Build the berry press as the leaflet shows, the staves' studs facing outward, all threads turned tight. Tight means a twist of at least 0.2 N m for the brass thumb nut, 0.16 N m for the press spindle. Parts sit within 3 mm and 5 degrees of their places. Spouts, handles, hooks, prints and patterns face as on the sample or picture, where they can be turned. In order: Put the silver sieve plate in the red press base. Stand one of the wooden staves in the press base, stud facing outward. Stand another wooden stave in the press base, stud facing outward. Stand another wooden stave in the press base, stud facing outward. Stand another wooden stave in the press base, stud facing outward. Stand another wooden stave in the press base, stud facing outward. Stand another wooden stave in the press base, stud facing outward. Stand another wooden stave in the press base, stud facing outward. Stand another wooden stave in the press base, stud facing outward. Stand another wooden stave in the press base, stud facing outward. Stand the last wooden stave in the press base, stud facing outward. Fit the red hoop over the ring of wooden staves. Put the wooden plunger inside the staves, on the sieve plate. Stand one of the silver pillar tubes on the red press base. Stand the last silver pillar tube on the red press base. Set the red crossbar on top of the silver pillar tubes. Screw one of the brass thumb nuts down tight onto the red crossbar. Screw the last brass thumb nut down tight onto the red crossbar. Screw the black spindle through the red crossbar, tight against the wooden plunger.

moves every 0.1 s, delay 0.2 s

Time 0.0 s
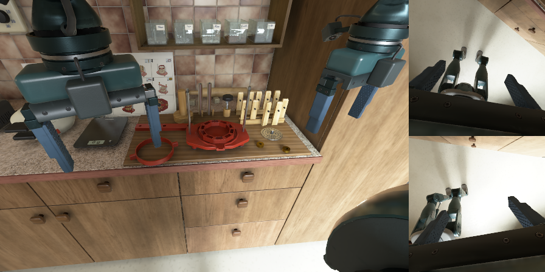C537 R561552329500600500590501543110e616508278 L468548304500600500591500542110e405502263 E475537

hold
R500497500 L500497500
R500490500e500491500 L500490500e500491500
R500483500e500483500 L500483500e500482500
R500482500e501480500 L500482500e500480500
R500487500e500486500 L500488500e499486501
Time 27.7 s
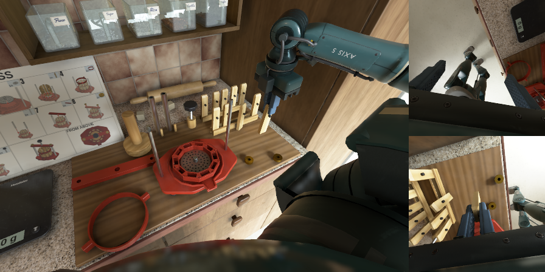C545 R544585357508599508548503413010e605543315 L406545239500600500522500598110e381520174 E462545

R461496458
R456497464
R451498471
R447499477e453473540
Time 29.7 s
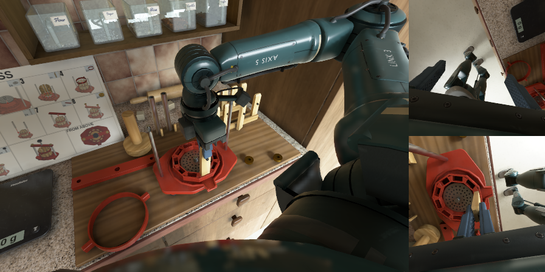C545 R500592327508600506548501412010e569529343 L406545239500600500522500598110e381520174 E462545

R500507500
hold
hold
hold
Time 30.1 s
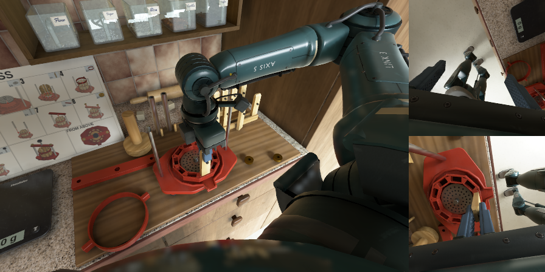C545 R500594327508600506548501413010e569530343 L406545239500600500522500598110e381520174 E462545

R500502500500500501516
hold
hold
hold
hold
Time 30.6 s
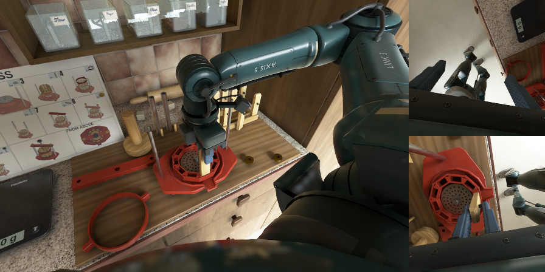C545 R500595327507600506548502413026e569530343 L406545239500600500522500598110e381520174 E462545

hold
hold
hold
hold
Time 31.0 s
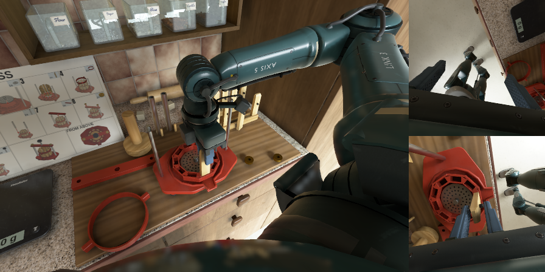C545 R500595327507600506548502413026e569530343 L406545239500600500522500598110e381520174 E462545

hold
R500487500
R500475502500500500504
R498470511
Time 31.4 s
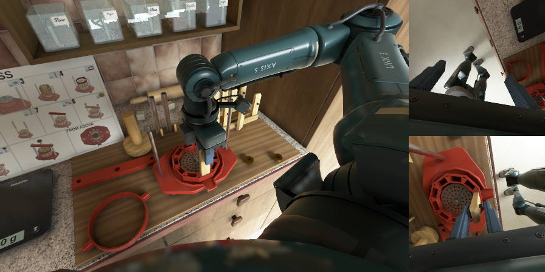C545 R500594327507600506548502413026e569530343 L406545239500600500522500598110e381520174 E462545

R497473523
R498483538499500501500e507497497
R501494549499500502500e509499496
R505502553e509504497
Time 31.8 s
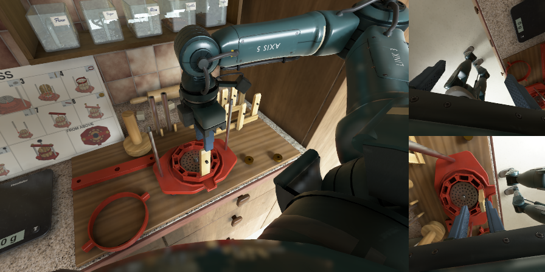C545 R499583333507600506548502413030e571527341 L406545239500600500522500598110e381520174 E462545

R508503553500499502500e507508498
R514503551500499502500e509507497
R519503550500500502500
R525504547500500502500
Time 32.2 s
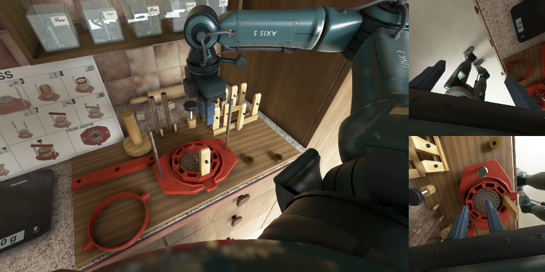C545 R502583355504600504549502413030e575529340 L406546239500600500522500598110e381520174 E462545

R530504544500500502500
R536505539
R540506534500500501500
R542508529500500502500
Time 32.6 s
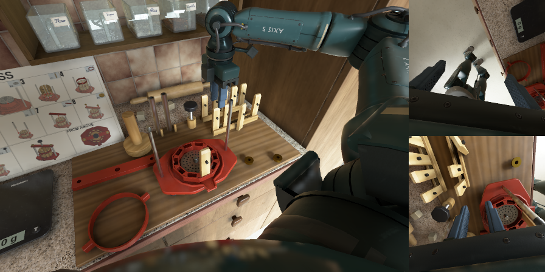C545 R513585374501600503549502413030e581533338 L406546239500600500522500598110e381520174 E462545

R540508524
R531510517500500501500
R519512510
R509509505
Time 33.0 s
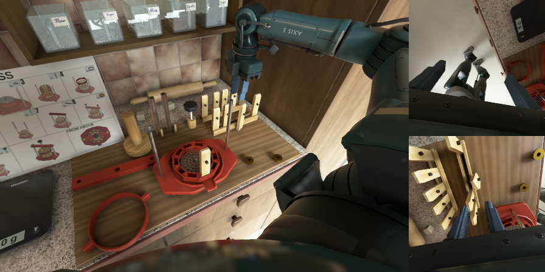C545 R530588386499600502549502413030e587536334 L406546239500600500522500598110e381520174 E462545

hold
hold
hold
hold
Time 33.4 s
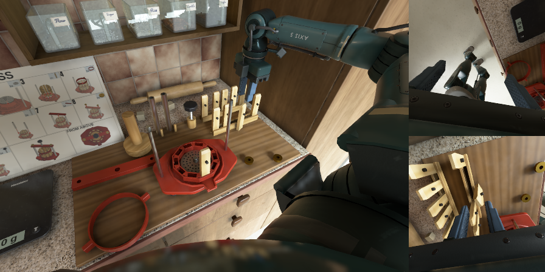C545 R533591388499600502549502413030e588536333 L406546239500600500522500598110e381520174 E462545

R499501500500496500500
R498503501500491500500
R497505502500486500500
R497506503500483500500
R497507503500483500500
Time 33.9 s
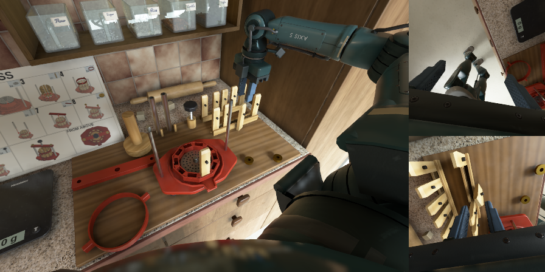C545 R533592388499600502556502417030e587537334 L406546239500600500522500598110e381520174 E462545

R498510502500485500500e496497502
R499515501500490500500
R500519501
R500521500
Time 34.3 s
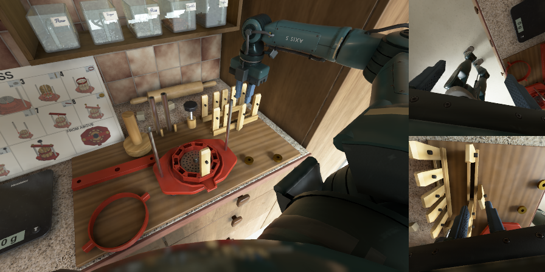C545 R532595389499600501574502432030e586536335 L406546239500600500522500598110e381520174 E462545

R500519500
R500512500
hold
R500500500501500500500
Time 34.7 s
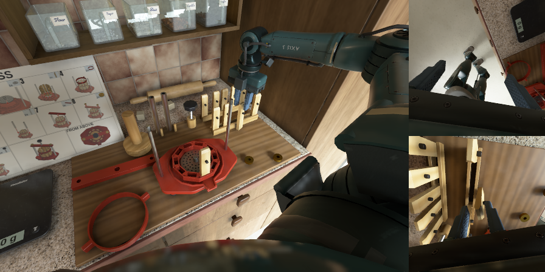C545 R532603389499600501575502434030e585537335 L406545239500600500522500598110e381520174 E462545

R500500500501500500470
hold
hold
hold
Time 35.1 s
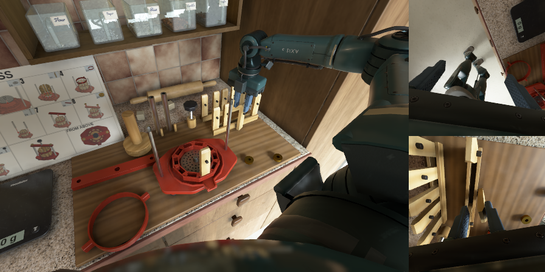C545 R532604389499600502575502434024e586537335 L406545239500600500522500598110e381520174 E462545

hold
hold
hold
hold
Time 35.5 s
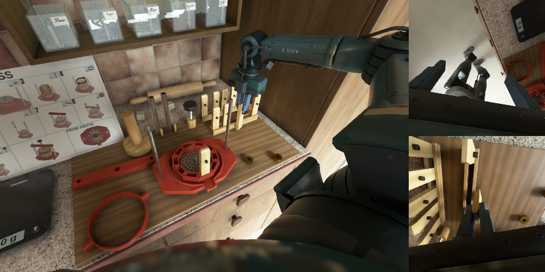C545 R532604389500600501575501433011e585537335 L406545239500600500522500598110e381520175 E462545

hold
R497488503
R496474503
R497460503
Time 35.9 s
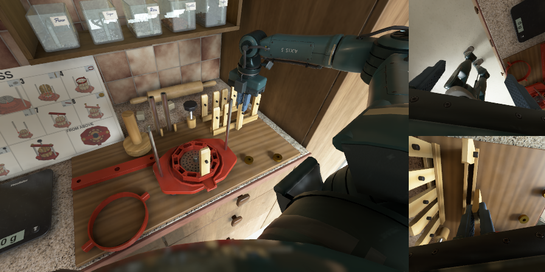C545 R532603389500600500574500433011e585537335 L406545239500600500522500598110e381520174 E462545

R498453503
R500450500
R499448499499500500500
R492452497499502500500
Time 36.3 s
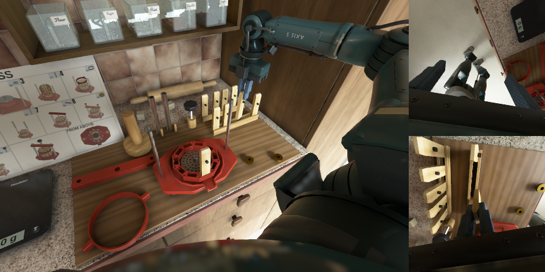C545 R532587389499600502575503433010e586534334 L406545239500600500522500598110e381520174 E462545

R482461493499505500500
R468478485499511499500e485486507
R458492479500515500500
R455499473500517500500
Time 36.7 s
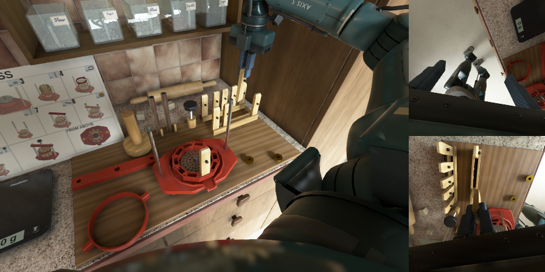C545 R527568387498600502571502430010e581529337 L406545239500600500522500598110e381520174 E462545

R457502470499518500500
R460503466499519501500
R465506463499519501500
R470509460499518501500e490494503
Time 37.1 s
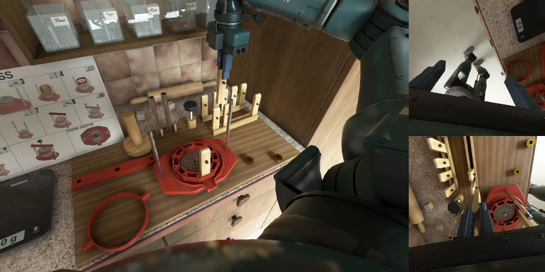C545 R508568376500600502551502414010e574526340 L406546239500600500522500598110e381520174 E462545

R474512458499518500500
R478513455499519500500
R483514452499519500500
R488514450499518501500
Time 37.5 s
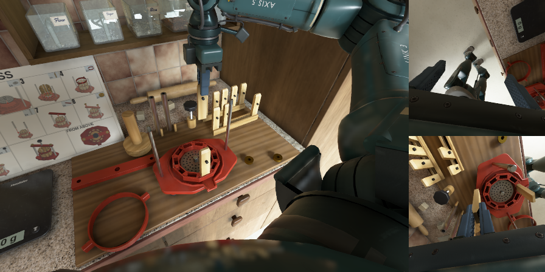C545 R496572359500600502527502404010e570524341 L406546239500600500522500598110e381520174 E462545

R493514450499517501500
R496514451499516500500
R498515455499515500500
R500516467499511500500e494499502
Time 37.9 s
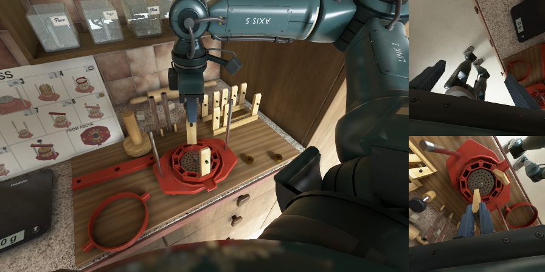C545 R492578338499600502502502400010e567524342 L406545239500600500522500598110e381520174 E462545

R501516481499506500500e495499501
R500510492500503500500
R500504498500501500500
R500500500
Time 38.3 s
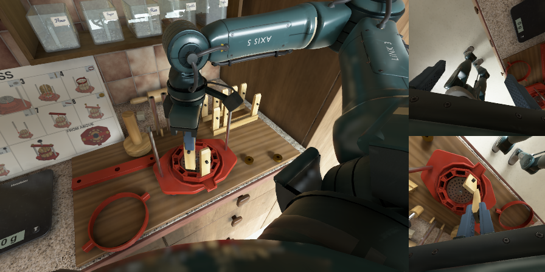C545 R492585325500600502489502401010e565524343 L406546239500600500522500598110e381520174 E462545

hold
R500500500
R500506500
R501512500
R501514501
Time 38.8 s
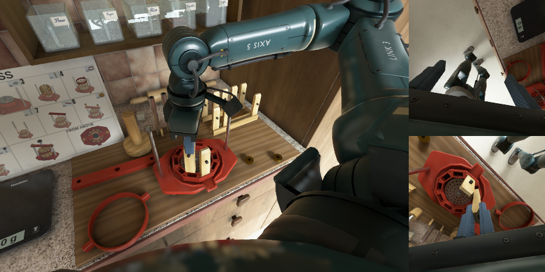C545 R492585325499600502488502401010e565525343 L406546239500600500522500598110e381520174 E462545

R501513500
R500513500
R500512500
R500508500
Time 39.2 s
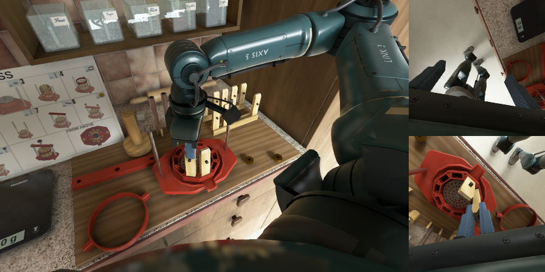C545 R492591325500600502488502401010e565527344 L406546239500600500522500598110e381520174 E462545

hold
hold
hold
R500500500500500500516
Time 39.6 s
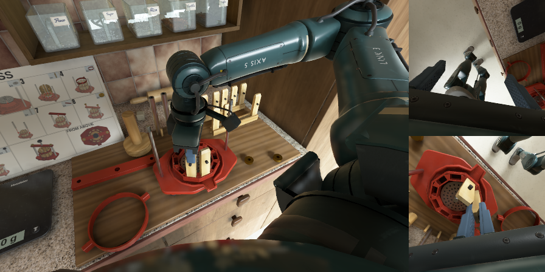C545 R492594325499600502488502401010e565528344 L406546239500600500522500598110e381520174 E462545

hold
hold
hold
hold
hold
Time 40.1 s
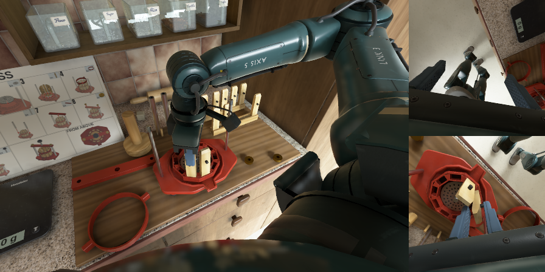C545 R492594325499600502488502401026e565528344 L406546239500600500522500598110e381520174 E462545

hold
hold
R500498501
R500487502
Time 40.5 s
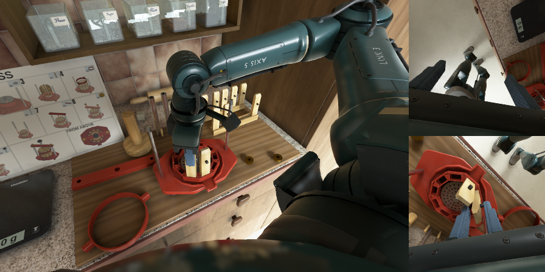C545 R492594325499600502488502401026e565528344 L406546239500600500522500598110e381520174 E462545

R502476505500499500504
R508473517500495501500
R514477531500491502500
R519486542500488503500
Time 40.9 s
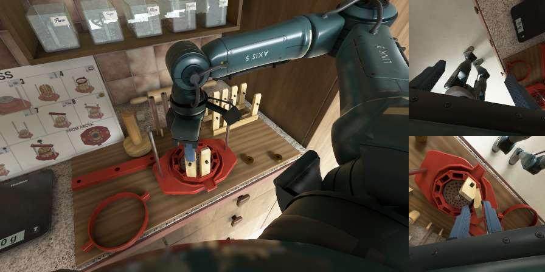C545 R493587327499600502490502401030e568526342 L406546239500600500522500598110e381520174 E462545

R521495548500486503500
R521501550501485503500e524509489
R522502549501485503500e519506490
R522501549500486503500
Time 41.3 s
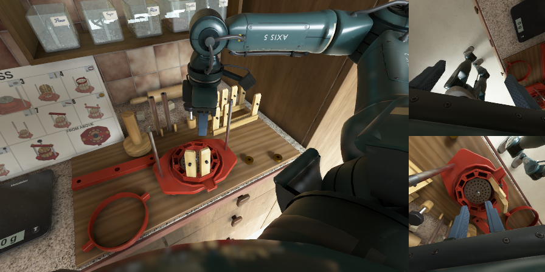C545 R500582345495600501507501400030e580530338 L406546239500600500522500598110e381520174 E462545

R522501549500486503500
R521503549500485503500
R521505548500485503500
R521509546500486503500
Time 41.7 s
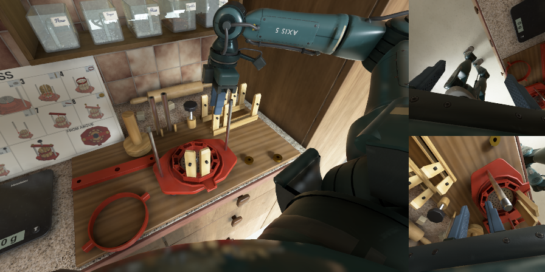C545 R510583366491600498527501404030e584533335 L406546239500600500522500598110e381520174 E462545

R519513542501487502500
R513516531501491501500
R508515519501494501500
R503510508
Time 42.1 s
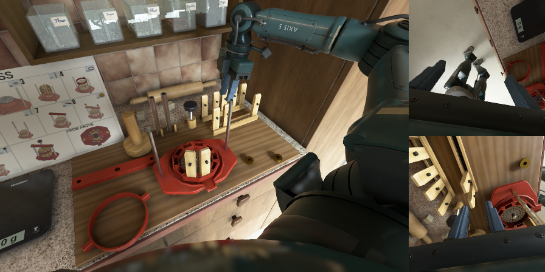C545 R518587384487599495545502411030e582534337 L406546239500600500522500598110e381520174 E462545

R501504503500499500500
hold
hold
hold
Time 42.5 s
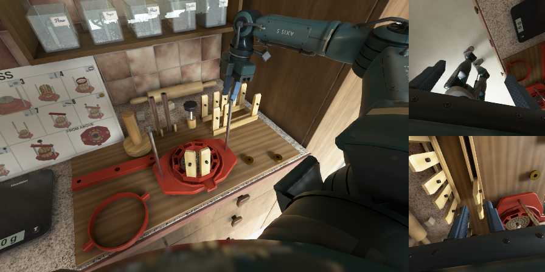C545 R519591387487599495548502413030e581535338 L406546239500600500522500598110e381520174 E462545

hold
R498509499
R497519499500499500500
R498524499
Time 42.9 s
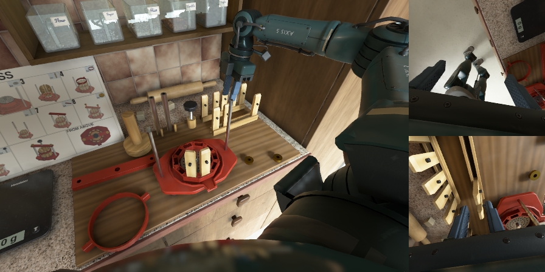C545 R519592387487599495548502413030e581535338 L406546239500600500522500598110e381520174 E462545

R500522500
R500519500
R500516500e498500501
R500510500
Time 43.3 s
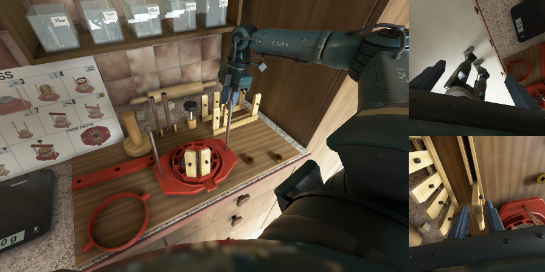C545 R519601387487599494549502413030e580538338 L406546239500600500522500598110e381520174 E462545

hold
hold
R500500500500500500470
hold
hold
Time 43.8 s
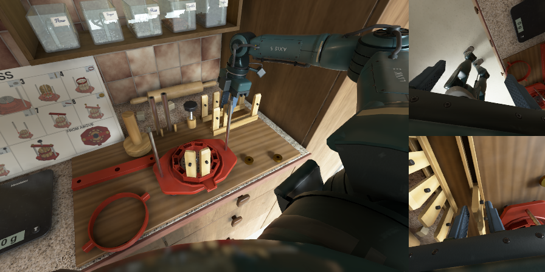C545 R519604387487599495549502413030e580537338 L406546239500600500522500598110e381520174 E462545

hold
hold
hold
hold
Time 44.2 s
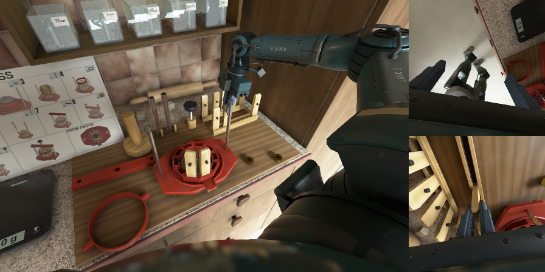C545 R519604387487599494549501413010e580537338 L406546239500600500522500598110e381520174 E462545

hold
R500488500
R500475500
R500462500
R500456500
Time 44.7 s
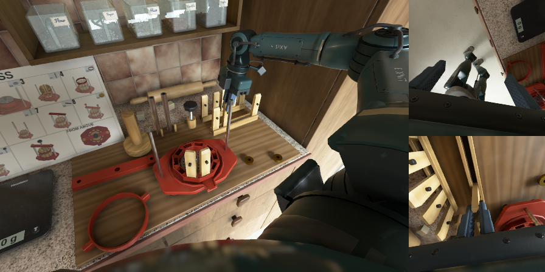C545 R519599387487599494549501413010e580536338 L406546239500600500522500598110e381520174 E462545

R500451499
R499449498
R496451494500503500500
R492458488499507500500e499487498
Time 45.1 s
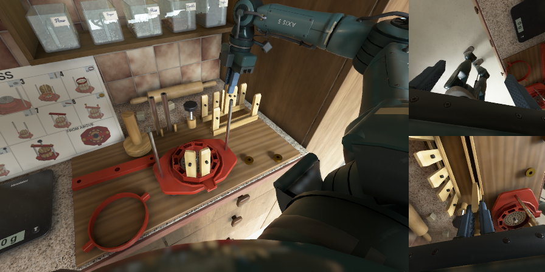C545 R519579387487599495549502413010e581532337 L406546239500600500522500598110e381520174 E462545

R484475475499516500500e502490497
R477492463499523500500
R473504457499527500500
R472507456499528501500
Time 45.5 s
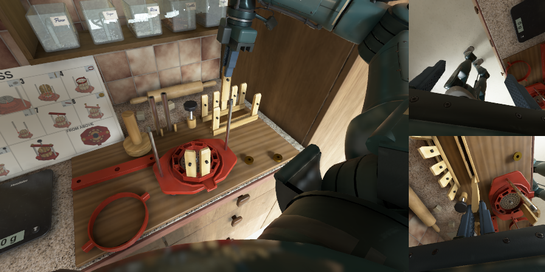C545 R512567377486599498530502405010e582528336 L406545239500600500522500598110e381520174 E462545

R473511457499528501500
R473513457499527501500
R473514458498527501500
R473514457498528500500e485490507
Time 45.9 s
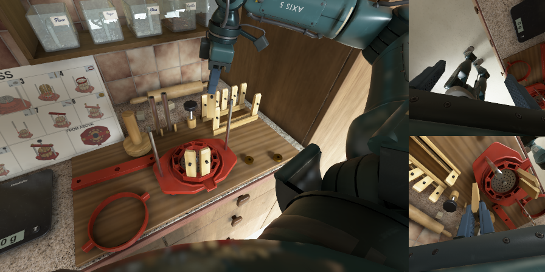C545 R501571359486599504491502400010e581528336 L406545239500600500522500598110e381520174 E462545

R474514457499528500500
R474513458499527500500
R475514459499526500500
R477514463499524500500
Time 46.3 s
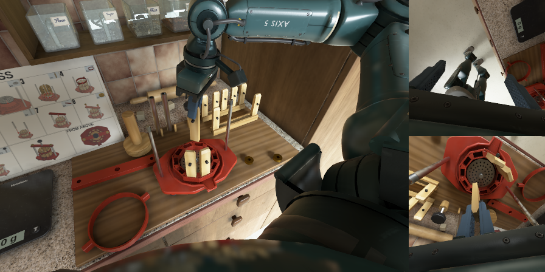C545 R490578341488599508453502412010e573525340 L406546239500600500522500598110e381520174 E462545

R484516475500517501500
R492517487499509501500
R498511496499504500500
R500505499
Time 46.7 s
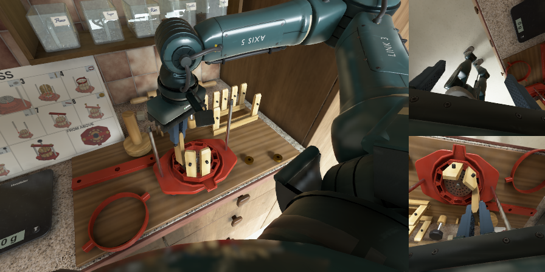C545 R483584330489599511433501426010e562523344 L406546239500600500522500598110e381520174 E462545

hold
hold
R499493501499500499500
R498487502497500497500
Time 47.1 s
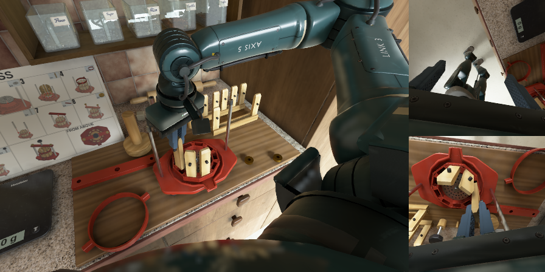C545 R483585329490599511432501427010e562523344 L406546239500600500522500598110e381520174 E462545

R498490501
hold
hold
hold
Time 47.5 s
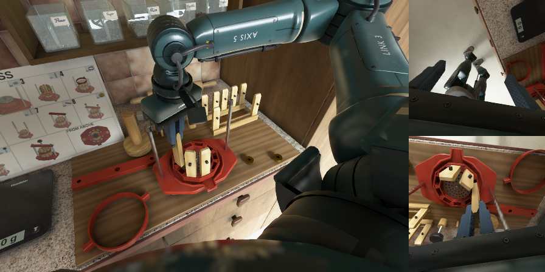C545 R483582330493599508432501427010e560522344 L406546239500600500522500598110e381520174 E462545

R500505501
R500511501e499500500
R501513500499500499500e499501501
R501511500
R500510500500500500500
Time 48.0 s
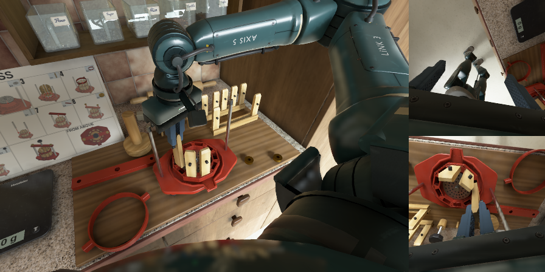C545 R483585330493599508432501427010e560522344 L406546239500600500522500598110e381520174 E462545

R499510500
R500510500
R500510500
R500506500
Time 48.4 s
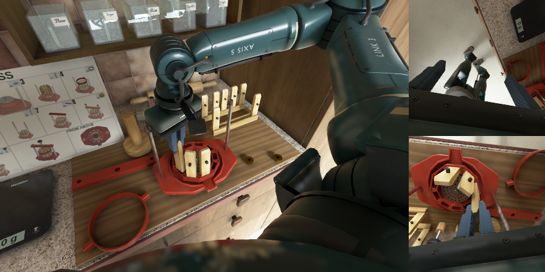C545 R483589330493599508432501427010e559524345 L406546239500600500522500598110e381520174 E462545

hold
hold
R500497500
R500490500
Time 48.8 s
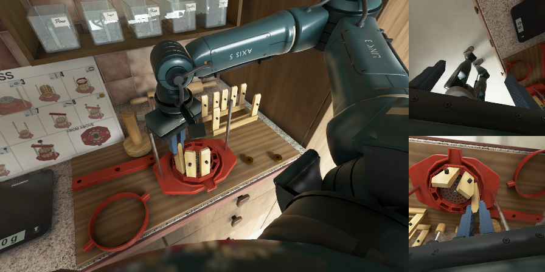C545 R483590330493599508432501427010e559524345 L406546239500600500522500598110e381521174 E462545

R500483500
R501482500
R500489500
hold
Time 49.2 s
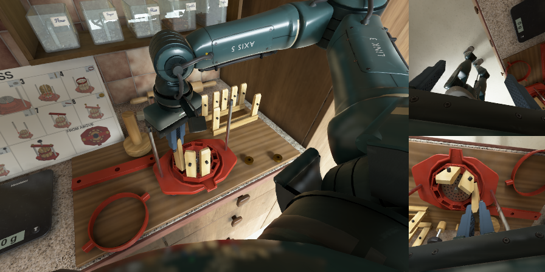C545 R483585330493599508432501427010e560523344 L406546239500600500522500598110e381520174 E462545

R500500500
hold
hold
R500505500499500499500
R499510500498501498500
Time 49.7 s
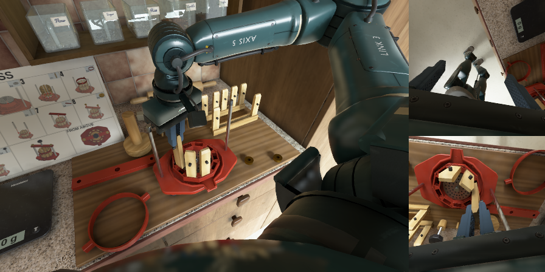C545 R483584330493599508432501427010e560522344 L406546239500600500522500598110e381520174 E462545

R499512500
R500511500
R501512500
R500512500
